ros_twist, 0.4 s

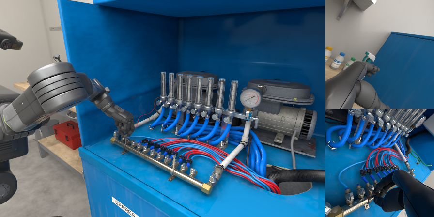R 373 -381 937, -1 0 -100, 61 -79 -1, 0, tips 15 39 125, 24 57 126, 6 51 123, -10 41 58, -22 41 52. L 547 85 1141, 9 -98 -15, -96 -5 -27, 96, tips 15 12 123, 21 -106 124, 4 -106 125, -13 -107 122, -28 -104 102. Camera -95 -946 1315, 74 57 -34, 61 -79 0

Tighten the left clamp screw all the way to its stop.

right_twist: {linear: {x: 0.001, y: -0.002, z: 0.001}, angular: {x: 0.00, y: -0.01, z: 1.34}}
right_gripper: {position: 0.000}
right_thumb: {thumb_x: 0.000, thumb_y: 0.000, thumb_z: 0.000}
right_index: {index_x: 0.000, index_y: 0.000, index_z: 0.000}
right_middle: {middle_x: 0.000, middle_y: 0.000, middle_z: 0.000}
right_ring: {ring_x: 0.000, ring_y: 0.001, ring_z: -0.003}
right_little: {little_x: -0.001, little_y: 0.001, little_z: -0.003}
left_twist: {linear: {x: 0.000, y: -0.002, z: 0.000}, angular: {x: 0.00, y: 0.00, z: 0.00}}
left_gripper: {position: 0.096}
left_thumb: {thumb_x: 0.000, thumb_y: 0.000, thumb_z: 0.000}
left_index: {index_x: 0.000, index_y: 0.000, index_z: 0.000}
left_middle: {middle_x: 0.000, middle_y: 0.000, middle_z: 0.000}
left_ring: {ring_x: 0.000, ring_y: 0.000, ring_z: 0.000}
left_little: {little_x: 0.000, little_y: 0.000, little_z: 0.000}
